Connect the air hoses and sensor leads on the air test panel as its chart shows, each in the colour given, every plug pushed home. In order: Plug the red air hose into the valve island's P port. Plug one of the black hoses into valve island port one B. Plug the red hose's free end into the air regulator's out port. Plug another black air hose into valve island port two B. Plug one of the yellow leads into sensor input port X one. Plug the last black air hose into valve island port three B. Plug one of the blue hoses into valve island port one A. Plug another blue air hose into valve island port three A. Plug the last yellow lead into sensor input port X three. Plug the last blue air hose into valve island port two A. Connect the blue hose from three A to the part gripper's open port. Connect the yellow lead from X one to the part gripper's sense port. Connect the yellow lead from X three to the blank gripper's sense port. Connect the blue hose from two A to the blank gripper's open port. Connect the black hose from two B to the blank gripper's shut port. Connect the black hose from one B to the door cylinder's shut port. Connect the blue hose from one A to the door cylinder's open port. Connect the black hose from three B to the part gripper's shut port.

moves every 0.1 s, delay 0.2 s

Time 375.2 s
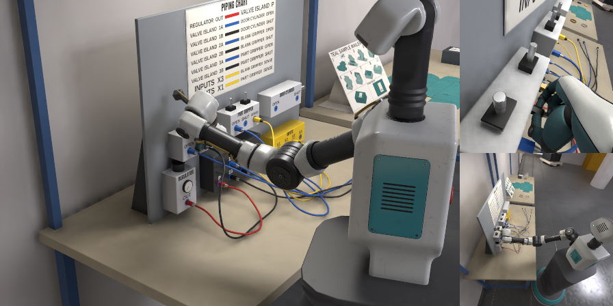C524 R478688686470594517561505579000t517537605i518559608m507546562r490544555l478542550e534663606

hold
hold
R502497498
hold
hold
hold
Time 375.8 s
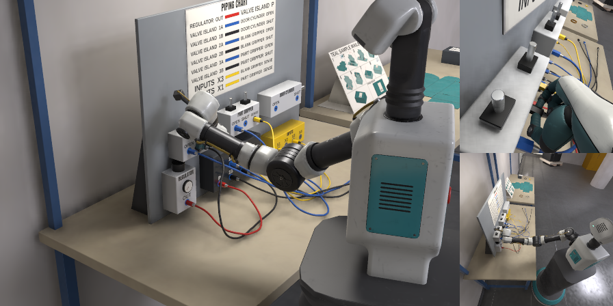C524 R478688686470594516560505580001t518537605i518558608m507546562r490544555l478542550e536665606

Rt502520488i505479486
Rt501509495i502490495
Rt500499500i500500501
Rt500497500i500502500
Rt500496500i499504499
Rt499493500i499507498m500499504r500498504l500499503
Rt499493502m500499506r500499503
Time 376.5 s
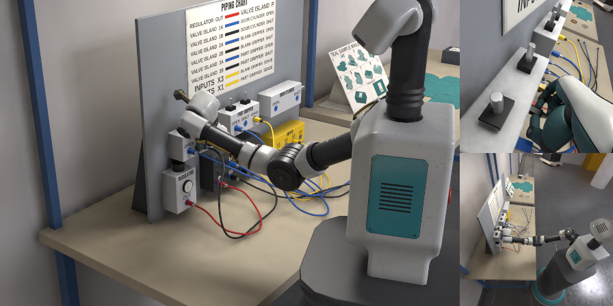C524 R478687686470594516560505580004t518534606i518560609m507546562r490544555l478542550e536664607

Rt499494501i500503500m500500506r500498506l501498506
Rt499494501m500500506r500499504l500499503
R500497495i500500501m500499505r500500504
R502493493t499495501m500499504r500500502l500500502
R506487489t498495501m500499503r500500502
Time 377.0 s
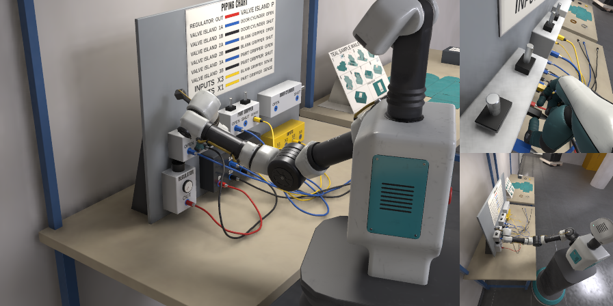C524 R479687686470594516560505580011t518529606i518566607m507545569r490541561l478540556e536664607

R511480487r500500502
R516475486t499500501r500500502l501500502
R519474486t501503500r500499501
R518478487t501504500r500499501
R515483489l500499501
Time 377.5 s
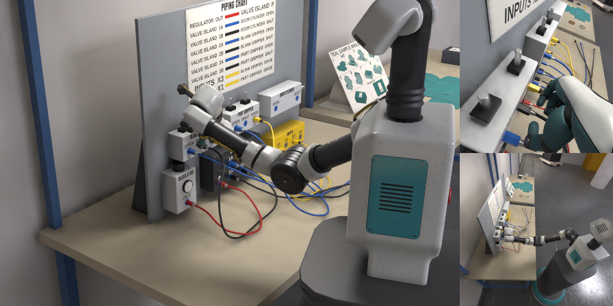C524 R482681682470594516560505580016t516524607i517566608m507543574r490541565l478540558e539667607

R509490492
hold
hold
hold
hold
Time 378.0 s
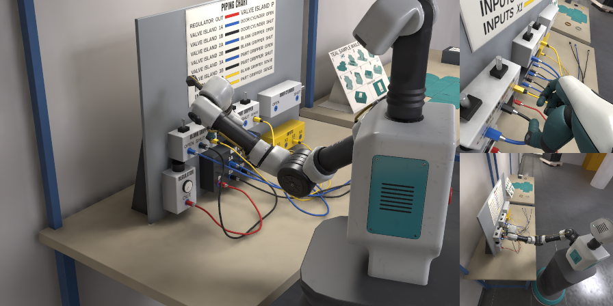C524 R488675678470594516560505580012t517528607i517566608m507543574r490540566l479539560e542669608

B500498500
B498495500
B497491500
B495488500
B494485500
